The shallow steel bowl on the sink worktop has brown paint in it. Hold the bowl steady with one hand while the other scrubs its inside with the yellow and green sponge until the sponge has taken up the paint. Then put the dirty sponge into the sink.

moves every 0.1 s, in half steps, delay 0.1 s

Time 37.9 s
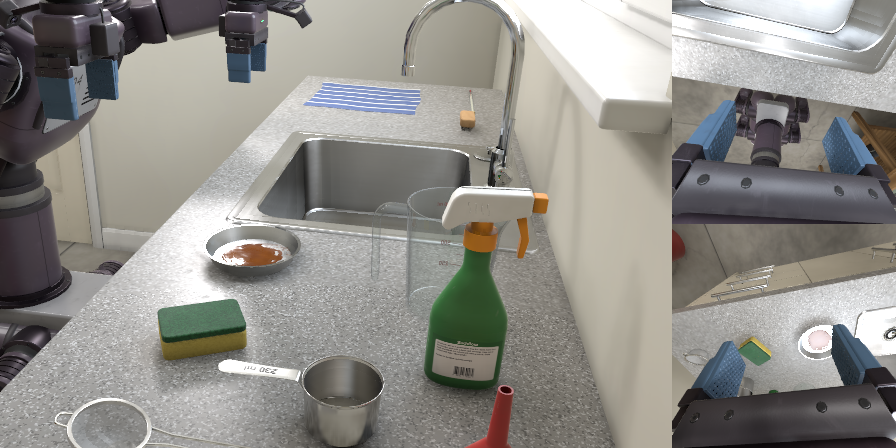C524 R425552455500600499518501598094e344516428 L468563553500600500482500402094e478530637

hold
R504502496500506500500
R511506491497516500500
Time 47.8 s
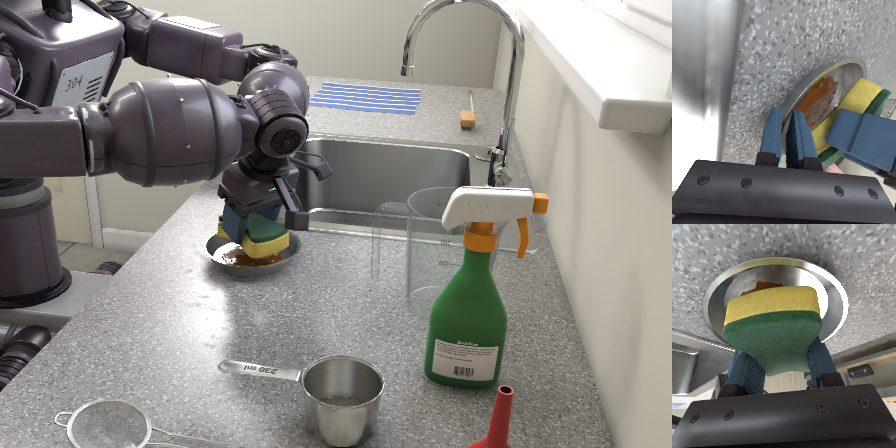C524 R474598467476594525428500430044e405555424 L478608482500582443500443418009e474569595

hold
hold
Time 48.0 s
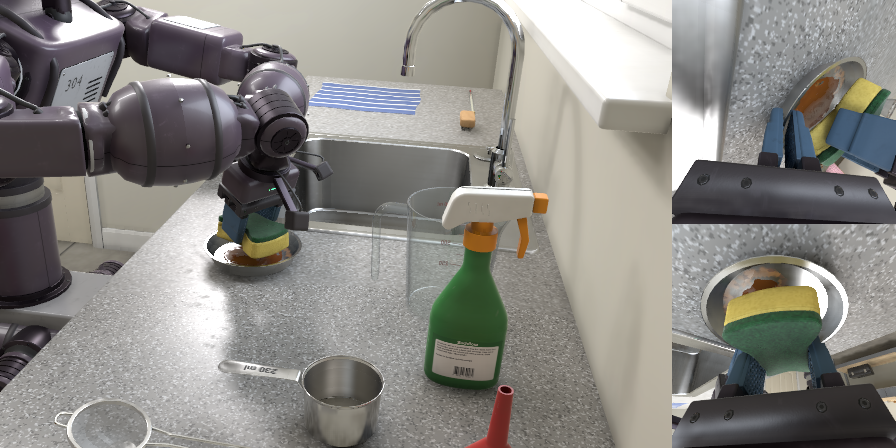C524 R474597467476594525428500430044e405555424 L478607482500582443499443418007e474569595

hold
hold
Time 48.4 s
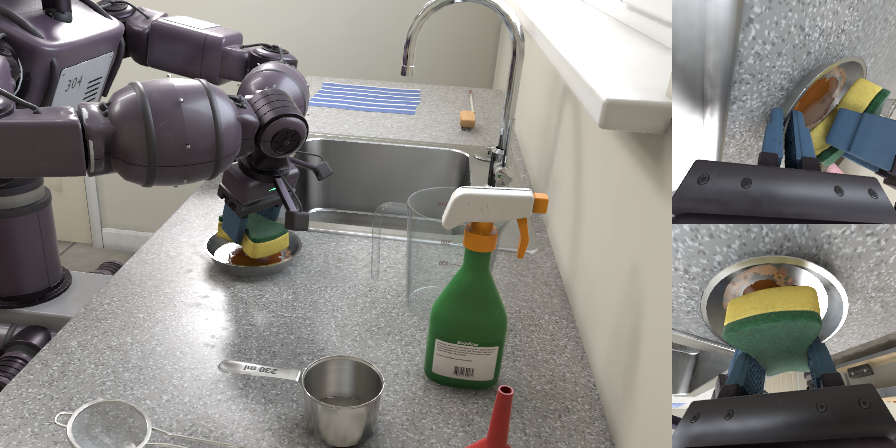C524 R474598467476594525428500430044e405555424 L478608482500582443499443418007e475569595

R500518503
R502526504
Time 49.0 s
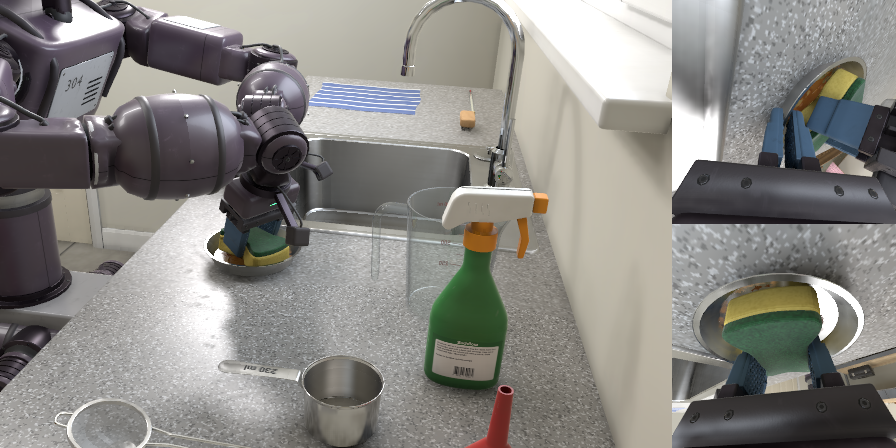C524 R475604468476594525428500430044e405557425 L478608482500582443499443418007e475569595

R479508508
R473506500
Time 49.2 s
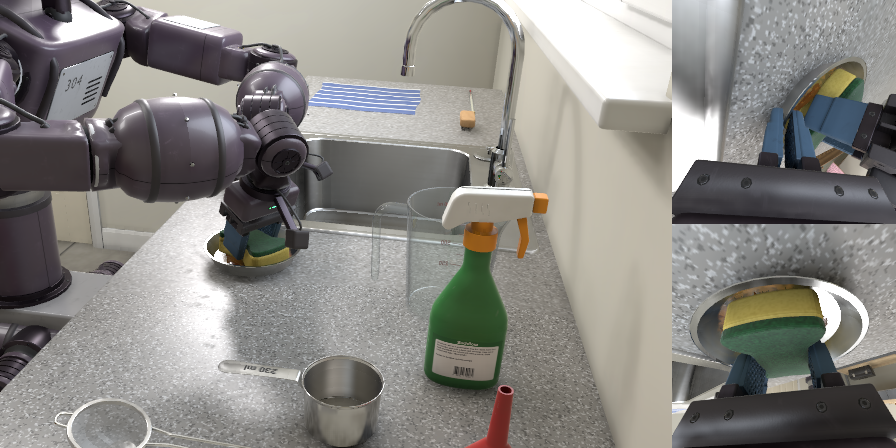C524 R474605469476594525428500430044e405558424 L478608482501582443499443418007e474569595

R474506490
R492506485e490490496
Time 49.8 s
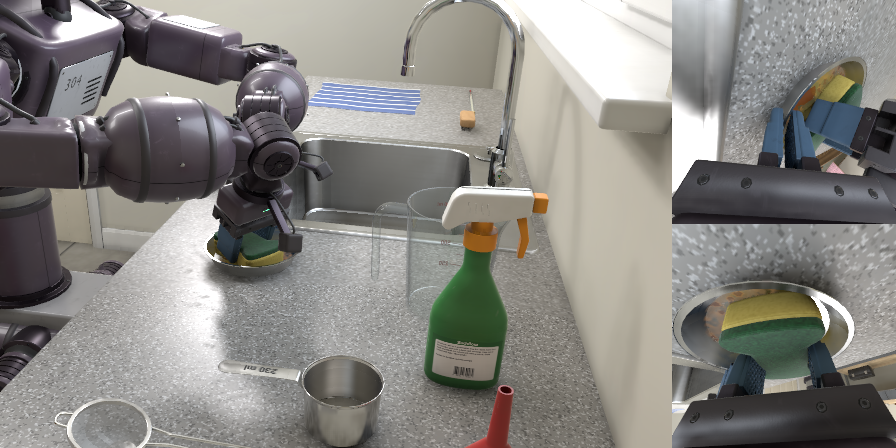C524 R473605467476594525428501430044e404557424 L478608482501582443499443418007e474569595

R532504513499528499500
R510504515499534499500
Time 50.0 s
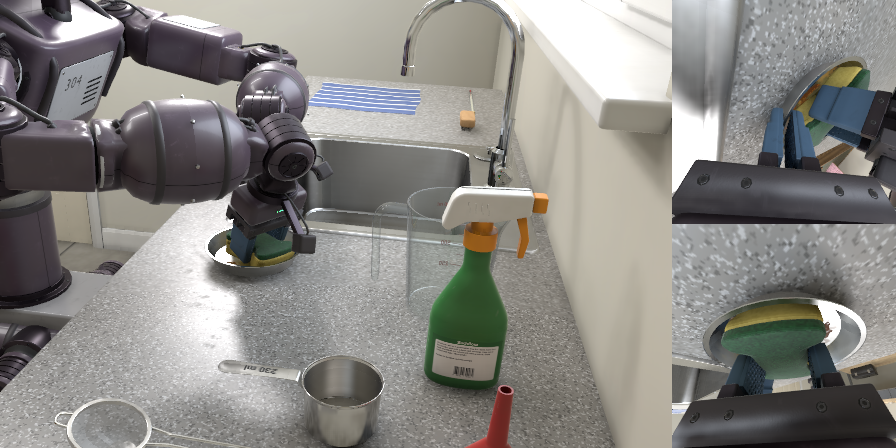C524 R478605467476594526425500433044e408558426 L478608482501582443500443418007e474569595

R488504516500534500500
R468504511500536500500
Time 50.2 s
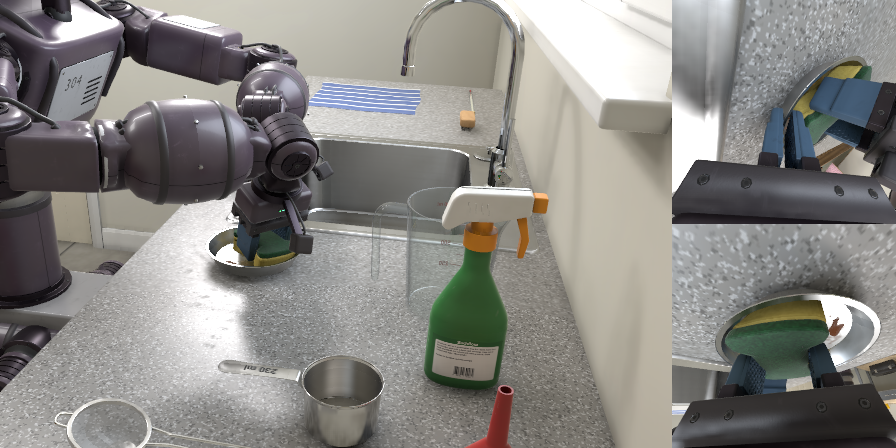C524 R479605469480594528418500443044e407558426 L478608482501582443500443418007e474569595

R456502503500536500500
R459502494500534500500
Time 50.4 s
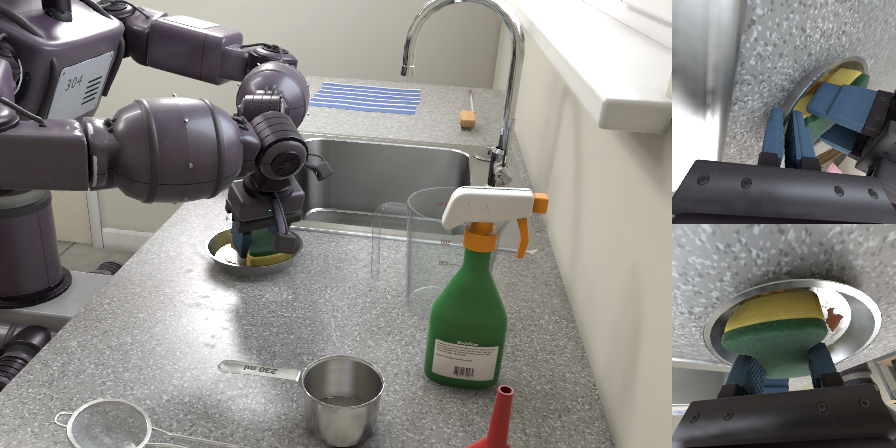C524 R477605470484594530411500454044e404557424 L478608482500582443500443418007e474569595

R471504490501534501500
R494504486501534501500
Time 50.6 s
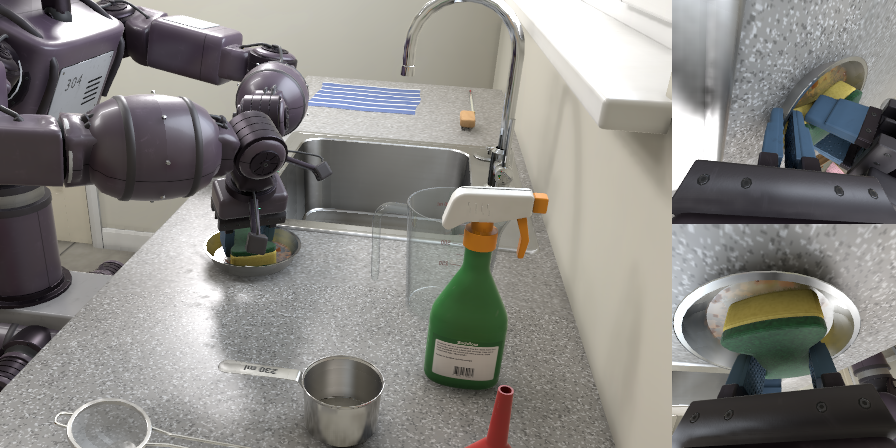C524 R472605470489594532406500466044e398554422 L477608482500582443499443418007e474569595

R516504485501534501500
R535504489500536500500
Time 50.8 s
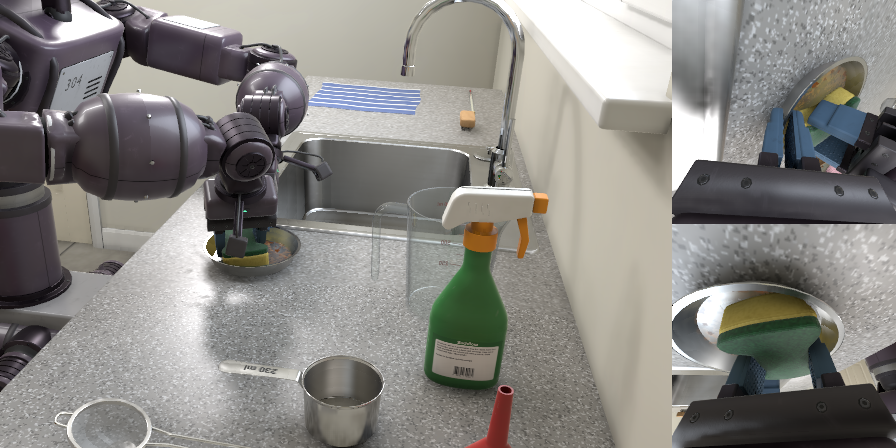C524 R471605469492594533403500475044e395553421 L477608482500582443499443418007e474569595

R547504497499536501500
R544504506500534500500
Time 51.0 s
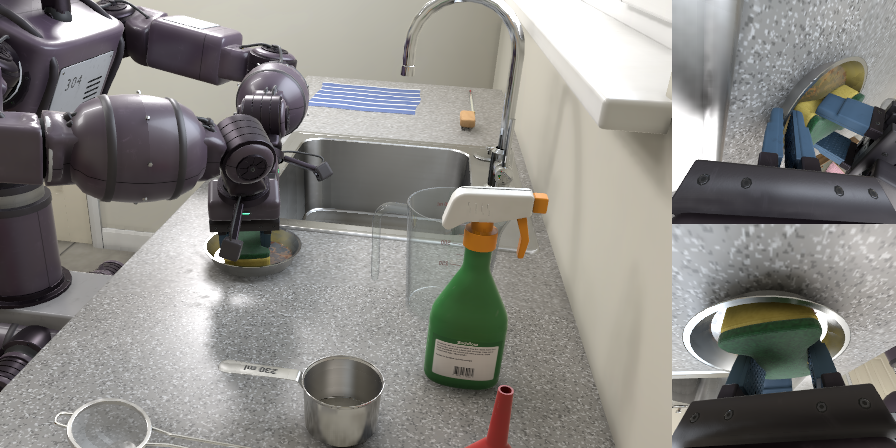C524 R475605467497594534400500491044e396553421 L478608482500582443499443418007e474569595

R533504512500534500500
R509504514500536500500
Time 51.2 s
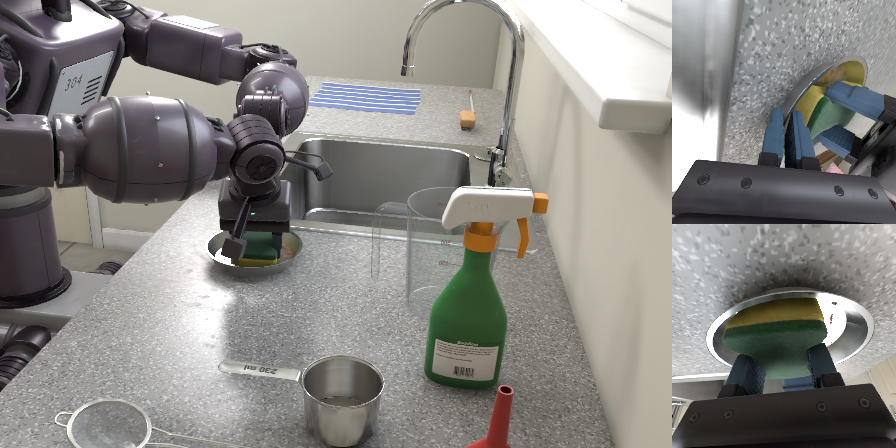C524 R479605468501594534400500503044e398555422 L478608482500582443500443418007e474569595

R488502516500536500500
R466502510500534500500
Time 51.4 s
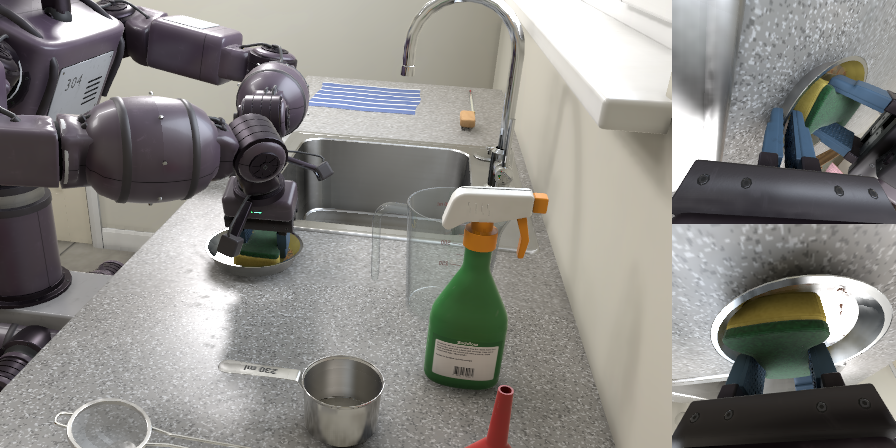C524 R481605469505594534401500516044e398554422 L478608482500582443500443418007e474569595

R456502503500534500500
R460502493500534500500
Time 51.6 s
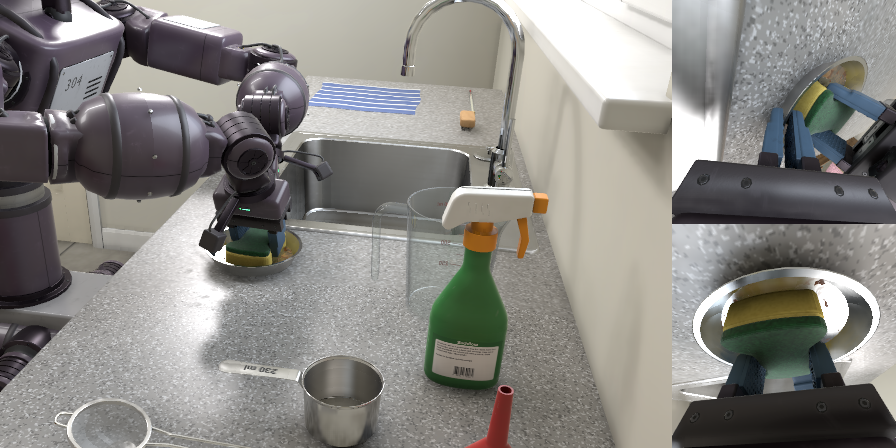C524 R478605470510594533404500529044e395553420 L478608482500582443500443418007e474569595

R471504487501534501500
R494504483501536501500
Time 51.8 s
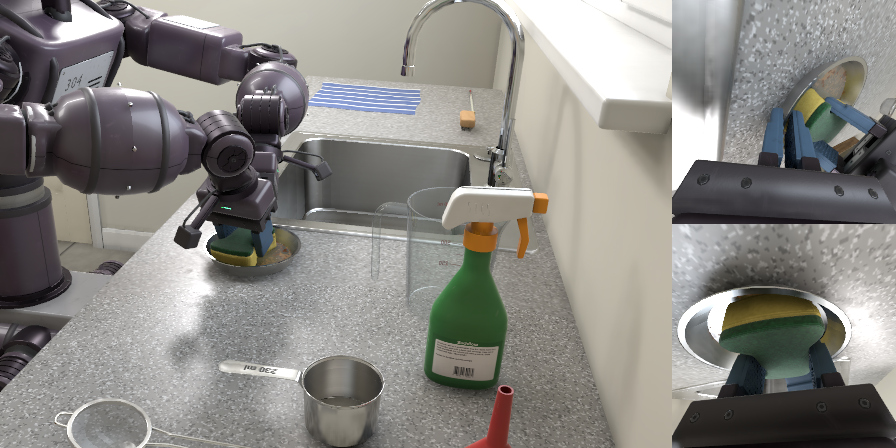C524 R474605470515594531409501541044e390550419 L477608482500582443499443418007e474569595

R516504482500536503500
R535504486499534501500
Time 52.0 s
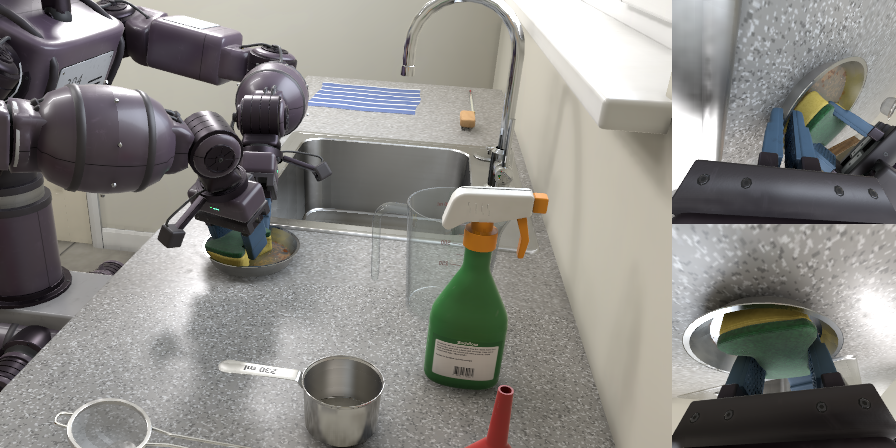C524 R473605469518594530413500549044e387548419 L477608482500582443499443418007e474569595

R545504496499532501500e531510507
R541504506500522500500e533510509
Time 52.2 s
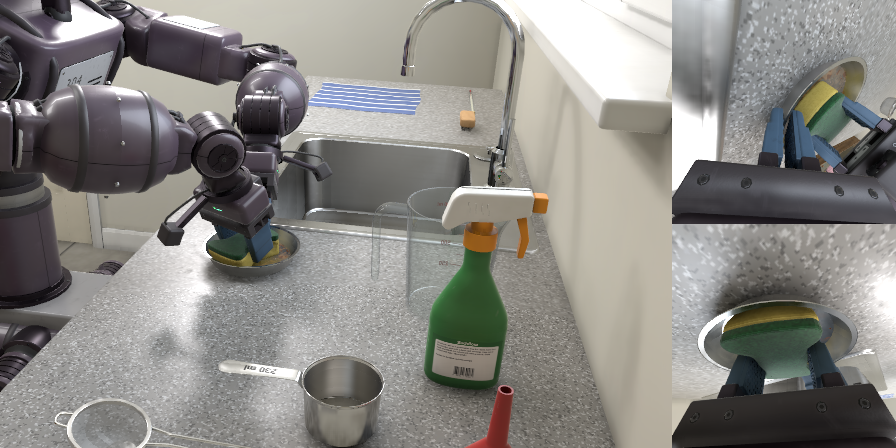C524 R475605467521594528420500560044e389549419 L477608482500582443499443418007e474569595

R530504512
R506504514
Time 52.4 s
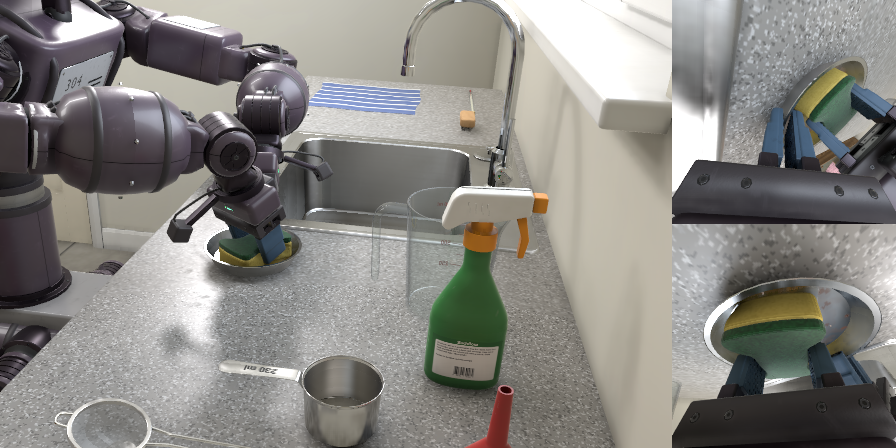C524 R481605467524594525428500569044e392550420 L478608482500582443499443418007e474569595

R484504515
R465504511
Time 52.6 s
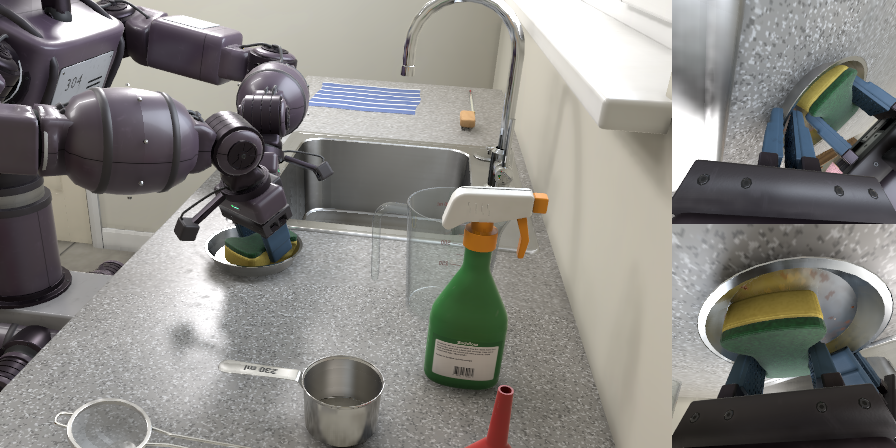C524 R482605468524594525428500570044e393550420 L478608482500582443500443418007e474569595

R455504504
R456504494
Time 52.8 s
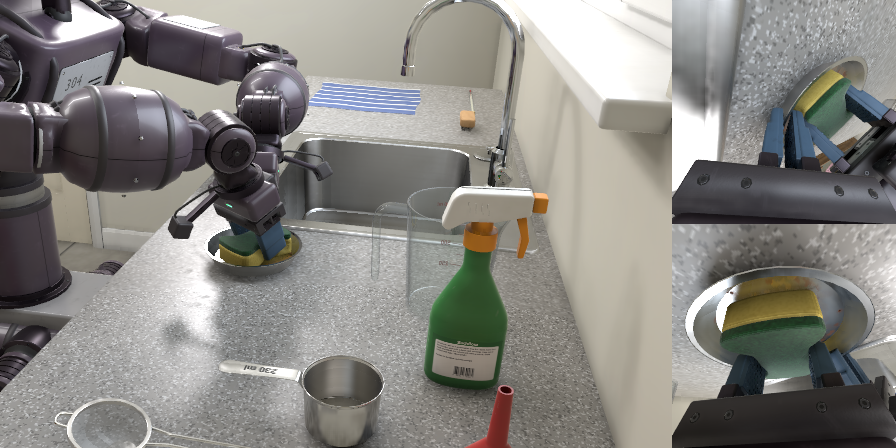C524 R479605470525594524428501570044e391549420 L478608482500582443499443418007e474569595

R468502487
R491504483
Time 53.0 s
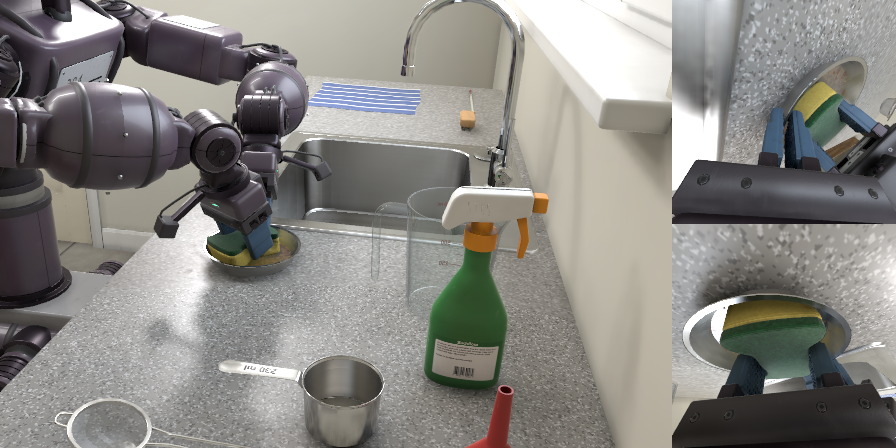C524 R474605469525594524428501570044e387547419 L477608482500582443499443418007e474569595

R514504483
R532504489
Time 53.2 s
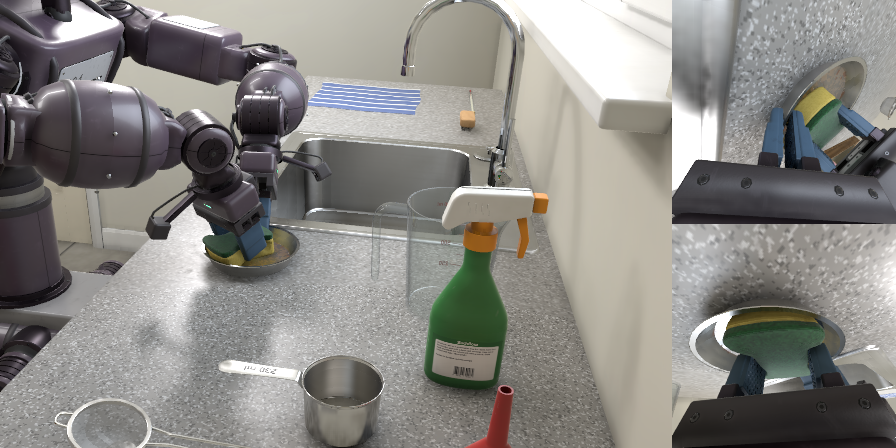C524 R473605468525594525428501570044e386546418 L477608482500582443499443418007e474569595

R544504497
R541504506
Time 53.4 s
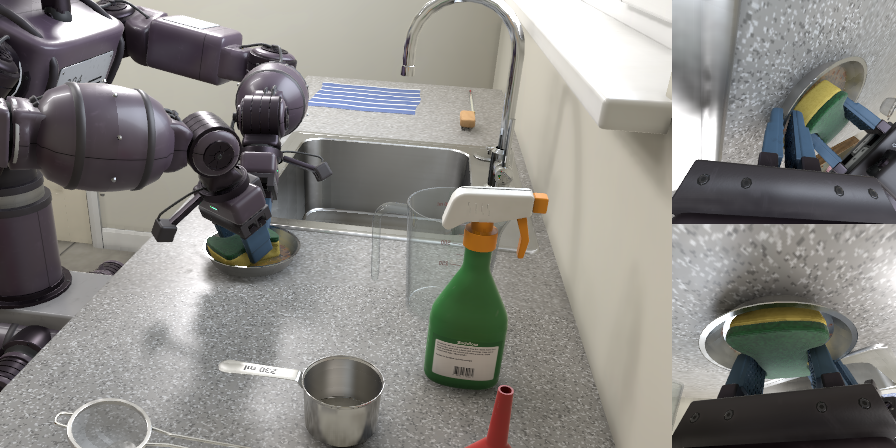C524 R475605467525594525428500570044e388548419 L477608482500582443499443418007e474569595

R530504512
R508504515
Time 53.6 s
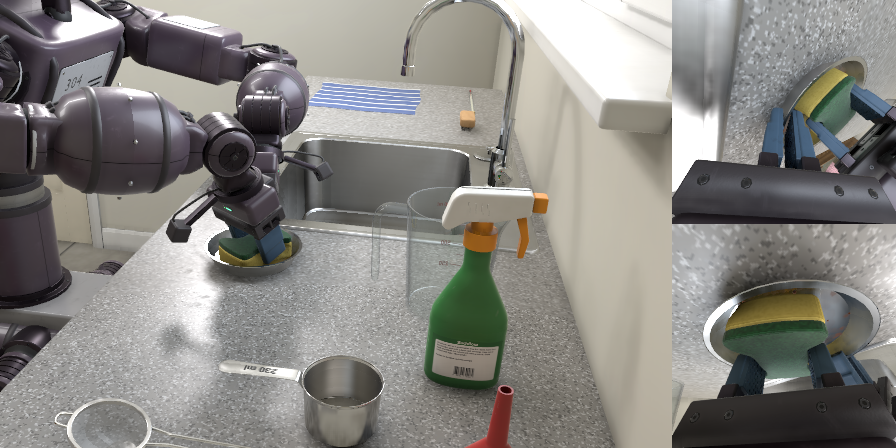C524 R481605467524594525428500570044e392550420 L478608482500582443499443418007e474569595

R488504516
R486502512
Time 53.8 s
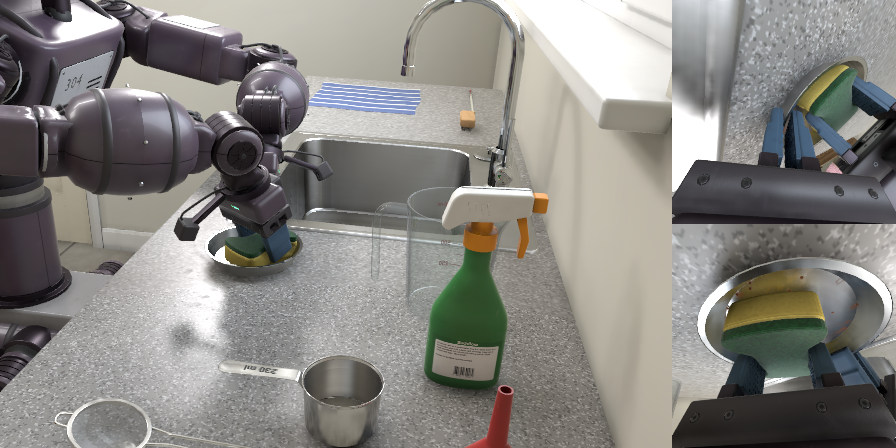C524 R482605468524594525428500570044e393551420 L478608482500582443500443418007e474569595

hold
hold
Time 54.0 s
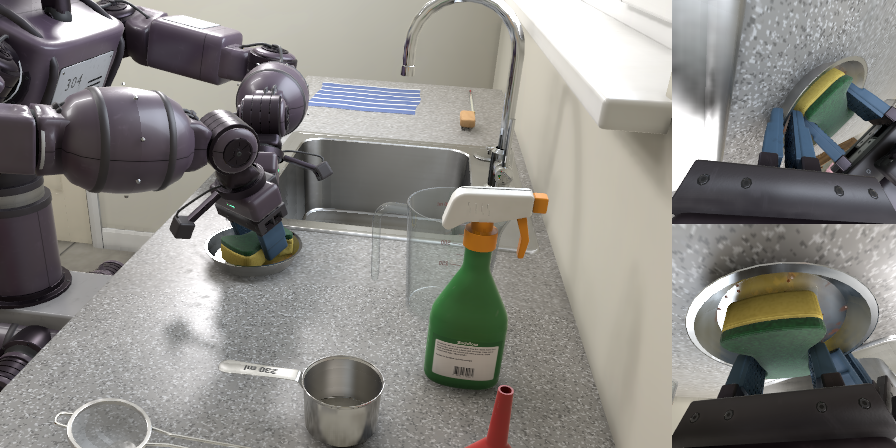C524 R480605470524594524428501570044e393551420 L478608482500582443500443418007e474569595

R499504501
hold
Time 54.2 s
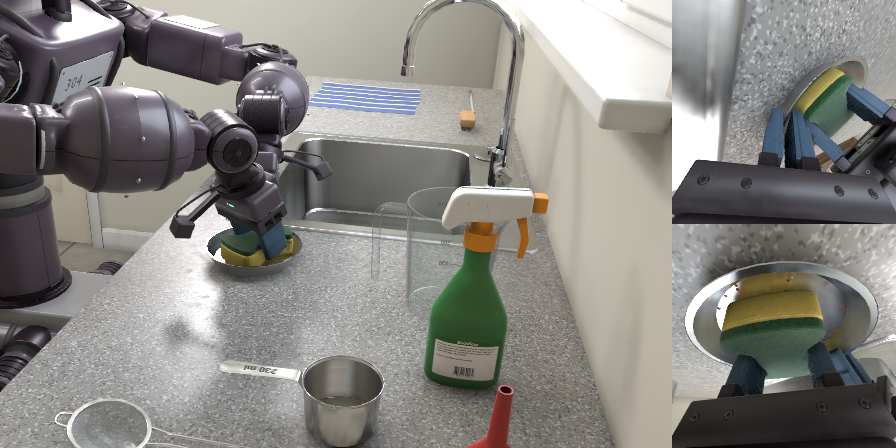C524 R480605470524594524428501570044e393551420 L478608482500582443500443418007e474569595

hold
R477504501
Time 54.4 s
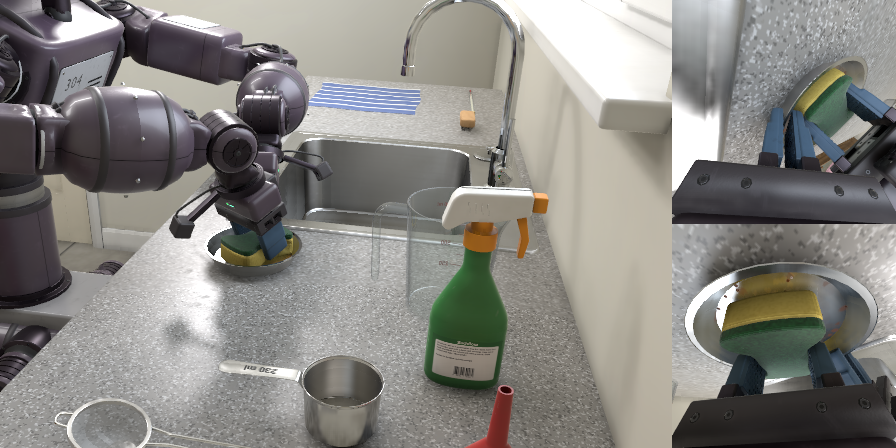C524 R480605470525594524428501570044e392550420 L478608482500582443500443418007e474569595

R458504501
R454502493
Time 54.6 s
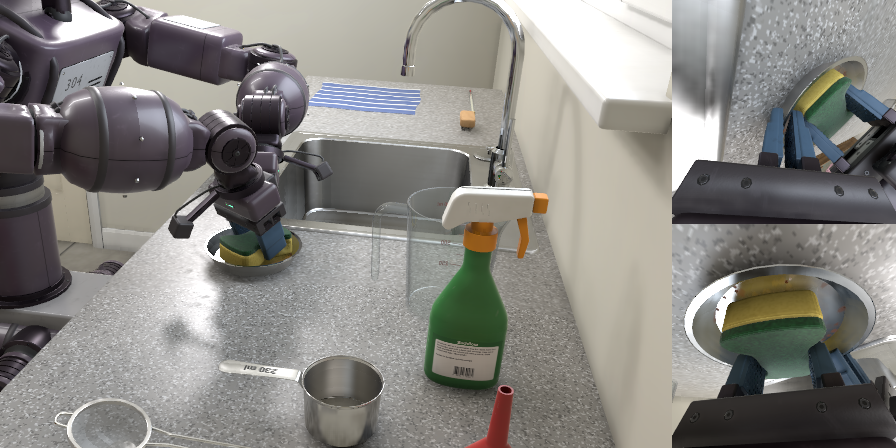C524 R480605470525594524428501570044e391550420 L478608482500582443499443418007e474569595

R468504487
R492504485
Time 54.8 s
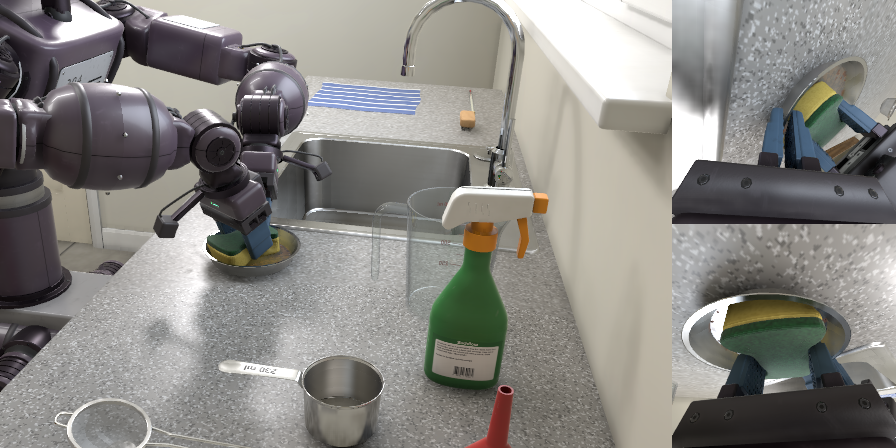C524 R475605470525594524428501570044e387548419 L477608482500582443499443418007e474569595

R512504484500496503500
R532504489500486503500
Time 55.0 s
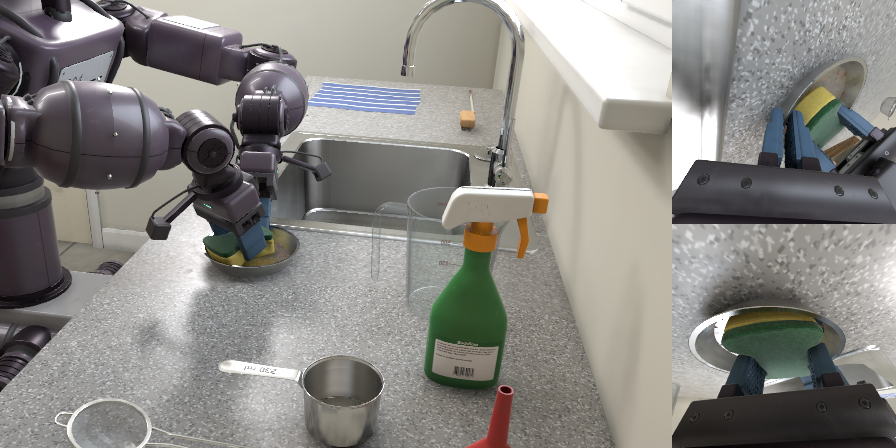C524 R473605468525594525428501570044e386547418 L477608482500582443499443418007e474569595

R542504496499474501500
R540504507500466500500e544520511
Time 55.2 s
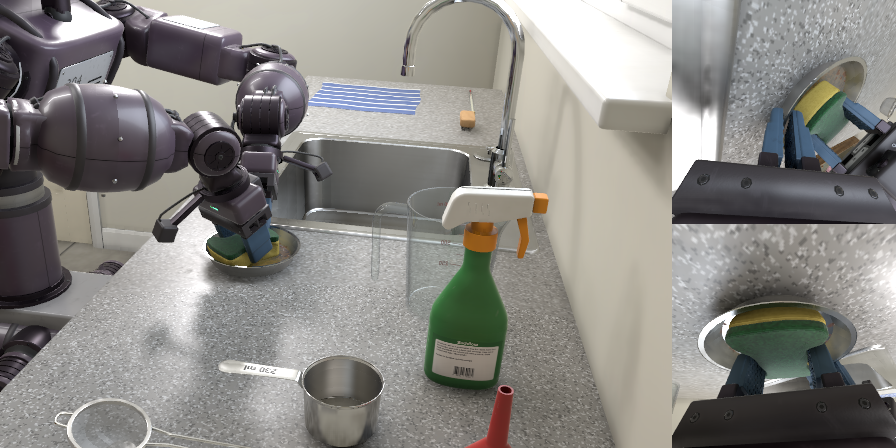C524 R476605467523594526425500567044e388549419 L477608482500582443499443418007e474569595

R527504515500464500500
R503504517499464499500
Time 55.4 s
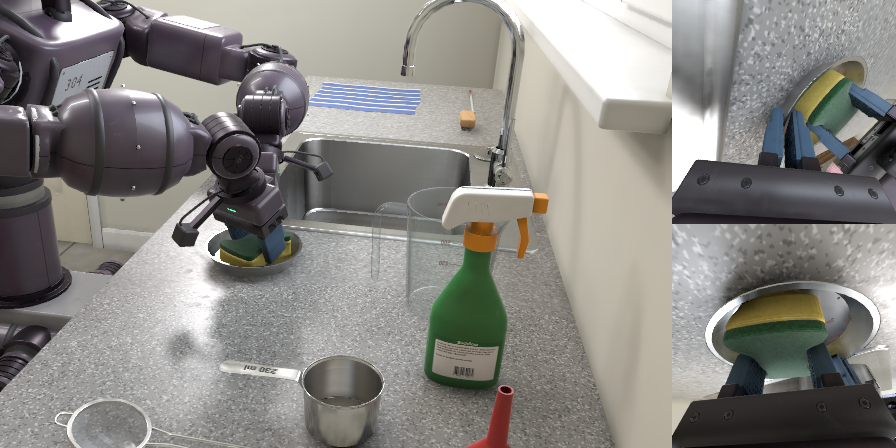C524 R480605467519594529418500557044e393551420 L478608482500582443499443418007e474569595

R482504516499466499500
R462502511500466500500
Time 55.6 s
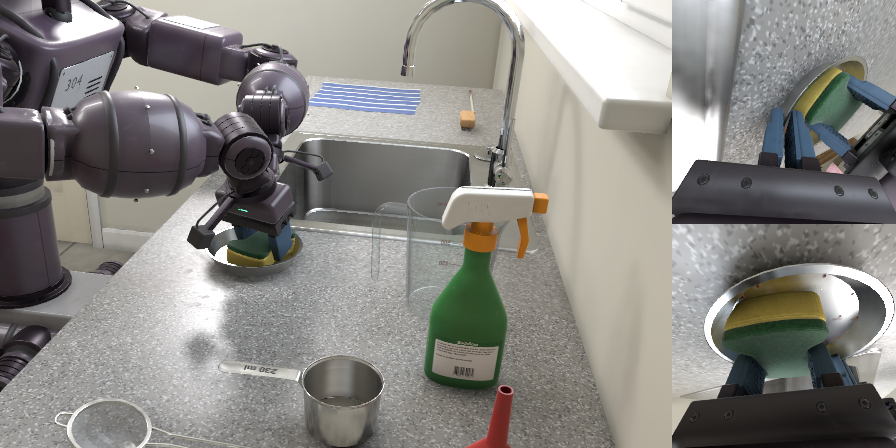C524 R481605469516594530411500546044e395552421 L478608482500582443500443418007e474569595

R452504505501464501500
R455504496500464500500
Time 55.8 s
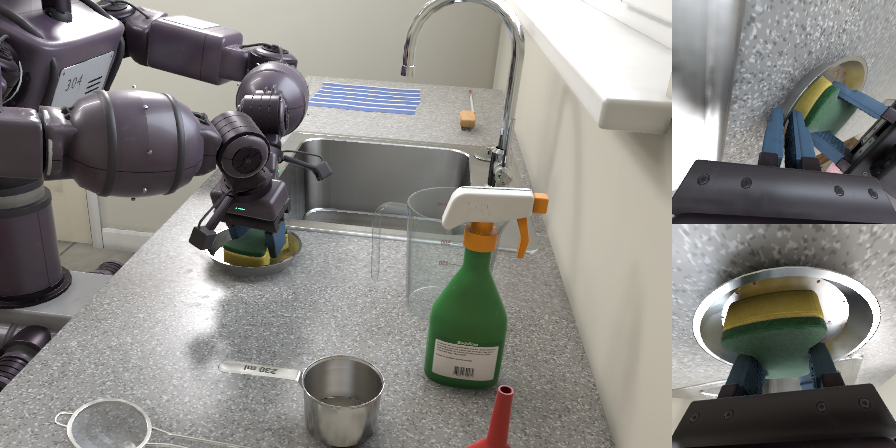C524 R478605470512594532406501535044e394552420 L477608482500582443499443418007e474569595

R467504488500464500500
R490504485500464503500
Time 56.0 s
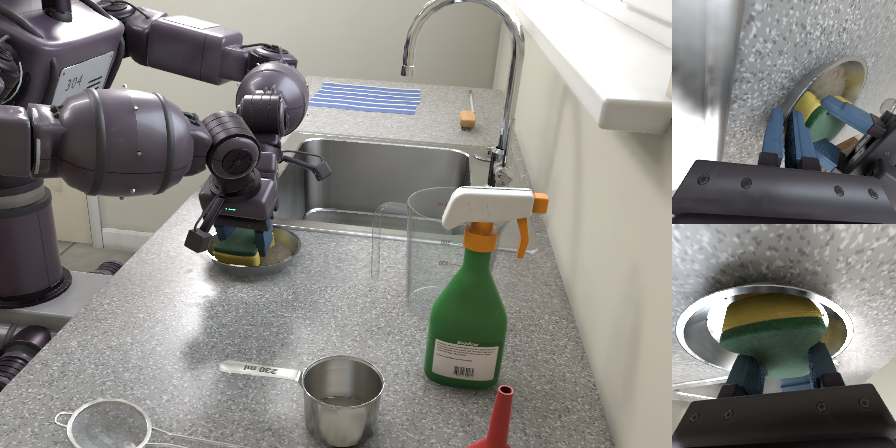C524 R473605470509594533403501522044e391550419 L477608482500582443499443418007e474569595

R512504484500464503500
R531504490500466500500
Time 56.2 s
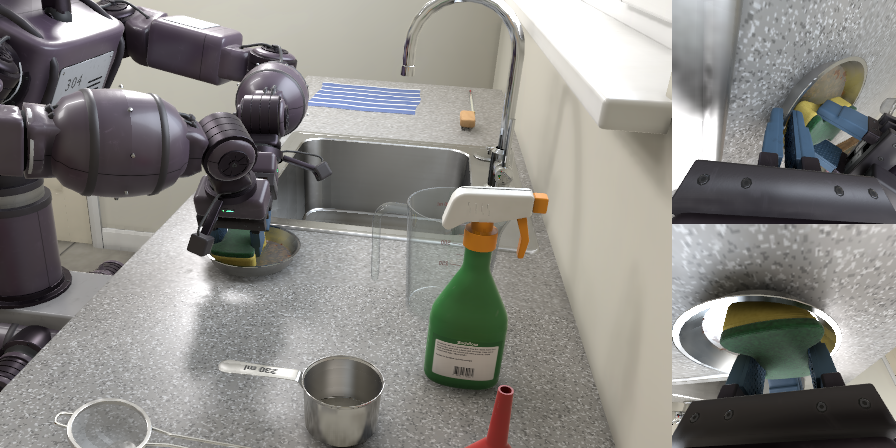C524 R472605468504594534400501509044e391551419 L477608482500582443499443418007e474569595

R541504497500466500500
R538504506499464501500
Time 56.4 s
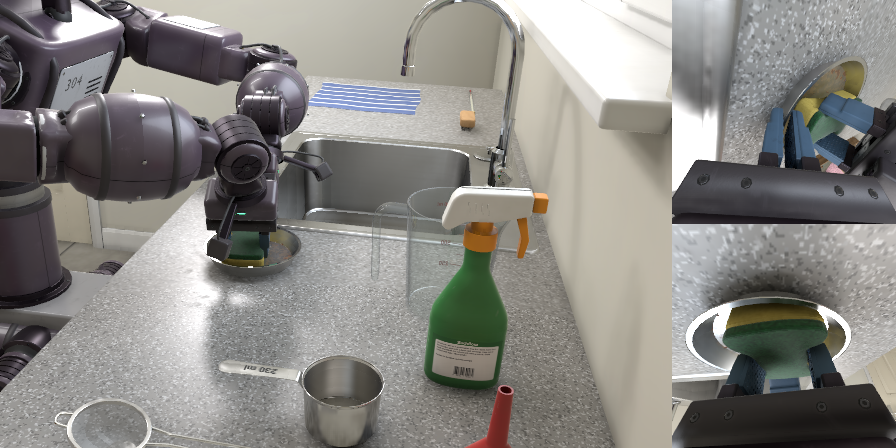C524 R475605467499594535400500497044e395553420 L478608482500582443499443418007e474569595

R527504512499464499500
R505504515499466499500
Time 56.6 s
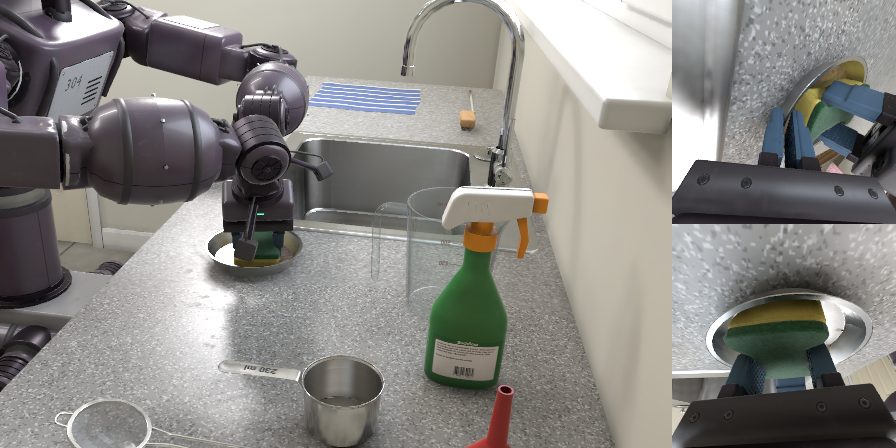C524 R479605468494594534401500484044e401556422 L478608482500582443500443418007e474569595

R484504515500466500500
R464504510500464500500
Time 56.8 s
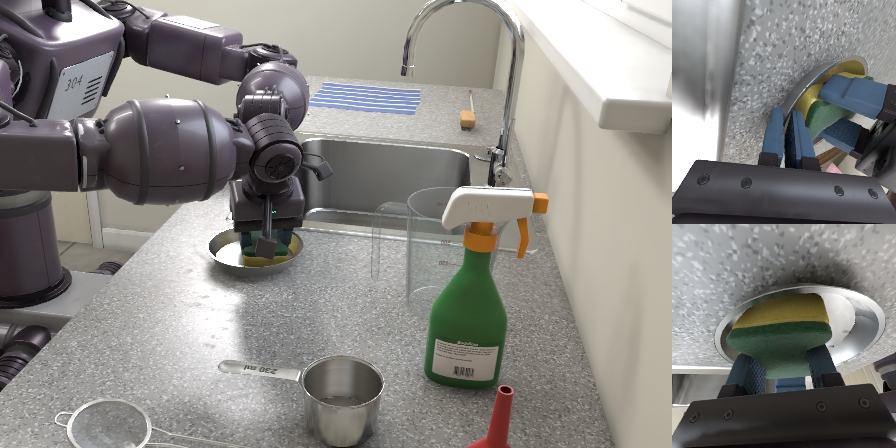C524 R480605469491594533403500475044e403557424 L478608482501582443500443418007e474569595

R452504502500464500500
R453504495500464500500
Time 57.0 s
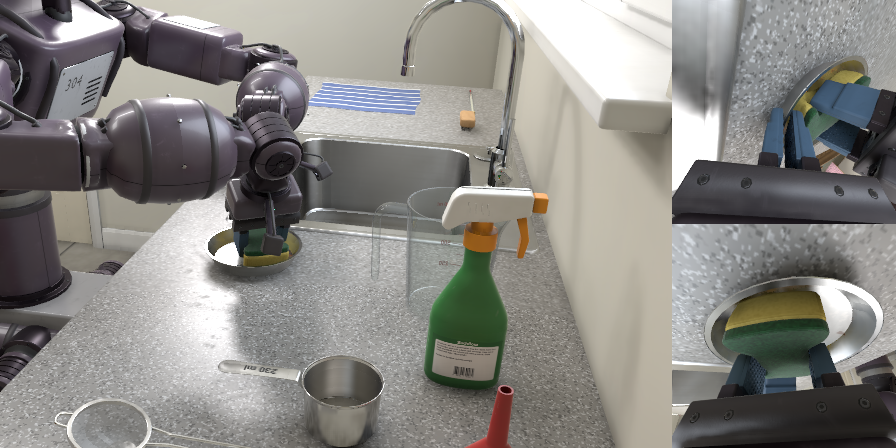C524 R477605470487594531408500460044e403557423 L477608482500582443500443418007e474569595

R466504487501464501500
R488504483501464501500
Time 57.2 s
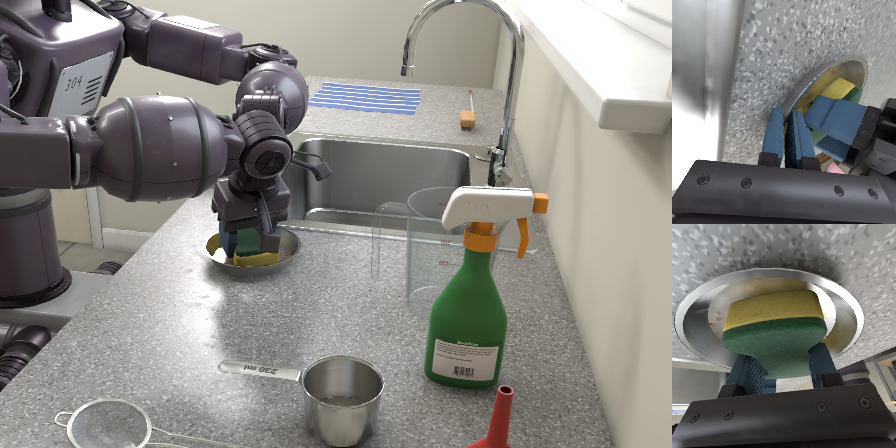C524 R473605470484594530413500451044e400556422 L477608482500582443499443418007e474569595

R512504484500466500500
R532506489499478501500
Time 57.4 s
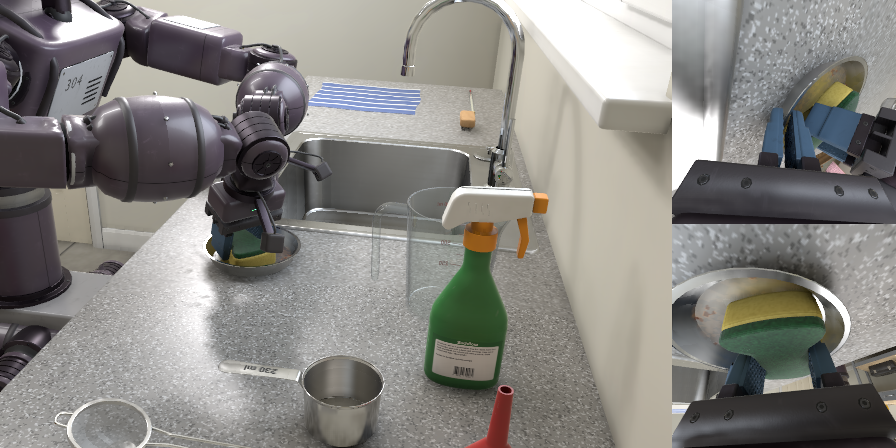C524 R471605468479594527422501438044e400556422 L477608482500582443499443418007e474569595

R544506497
R541504506
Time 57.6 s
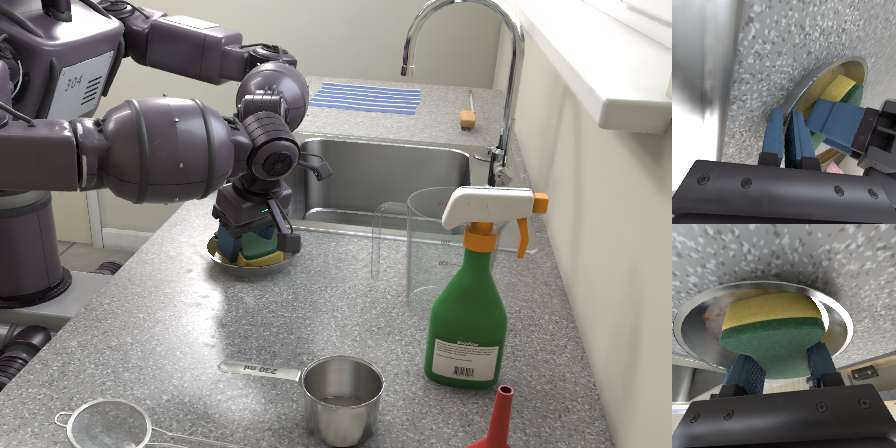C524 R472605467477594525427501432044e404557424 L478608482500582443499443418007e474569595

R529504513
R508504515e510498504
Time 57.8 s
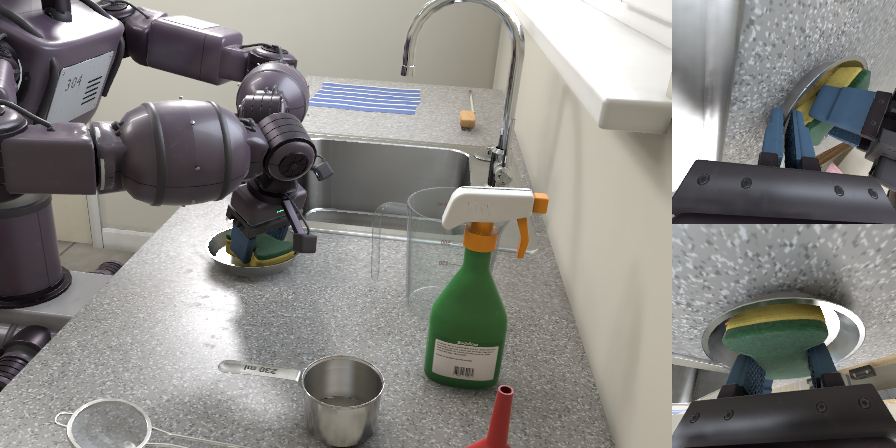C524 R477605467476594525428500431044e408559426 L478608482500582443500443418007e474569595

R486504515e493492496
R466504510
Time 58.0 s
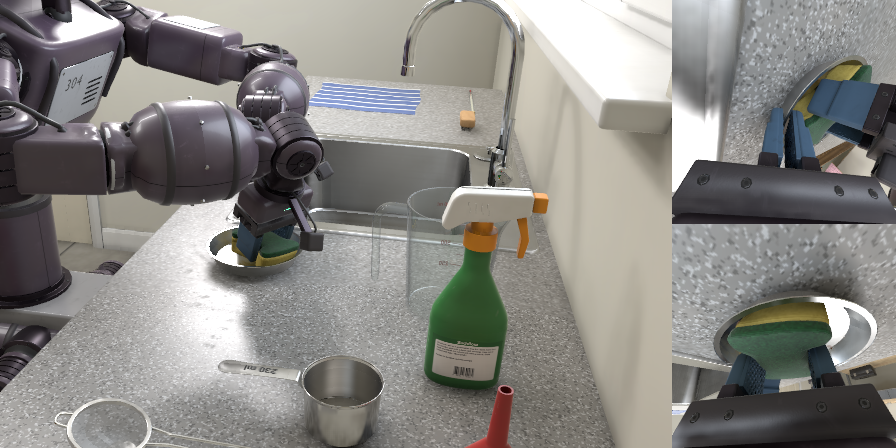C524 R479605469476594525428500431044e409559426 L478608482501582443500443418007e475569595

R452504505
R456504494
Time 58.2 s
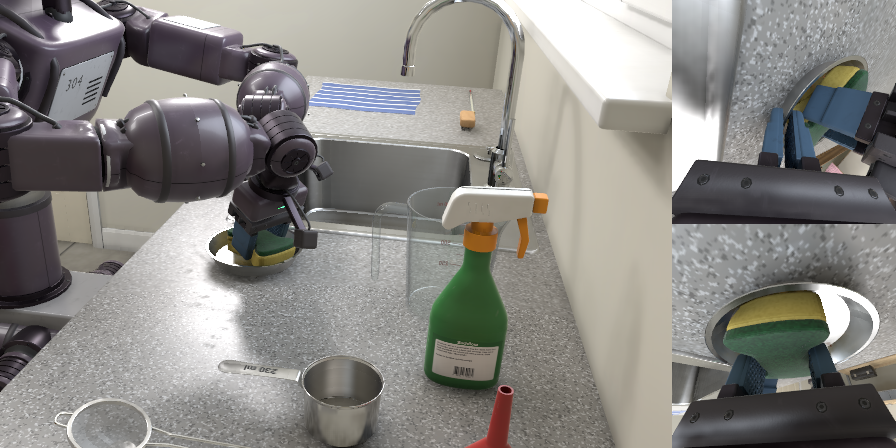C524 R476605470477594524428500431044e407558425 L478608482500582443500443418007e474569595

R470504488
R492504485
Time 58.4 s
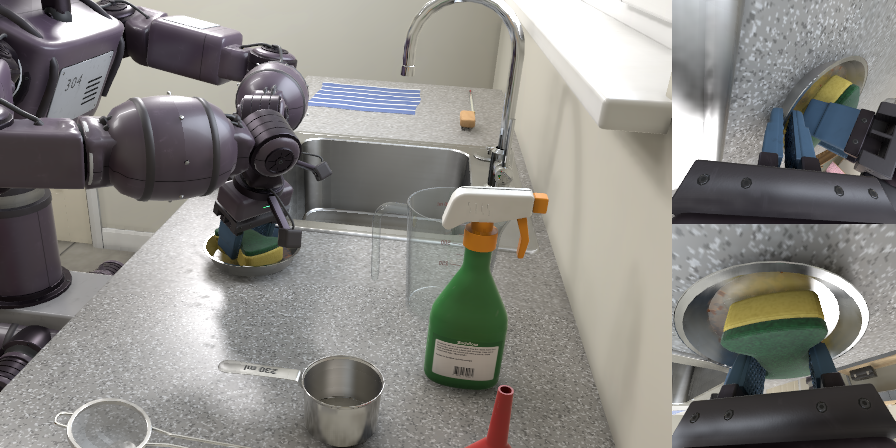C524 R472605469477594524428500431044e403556424 L477608482500582443499443418007e474569595

R512504484
R532504489
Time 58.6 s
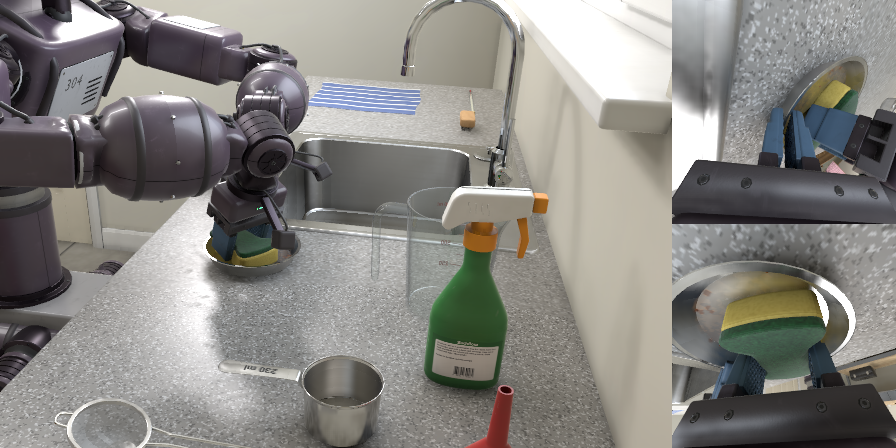C524 R470605468477594525428500431044e402556423 L477608482500582443499443418007e474569595

R544504497
R541504506
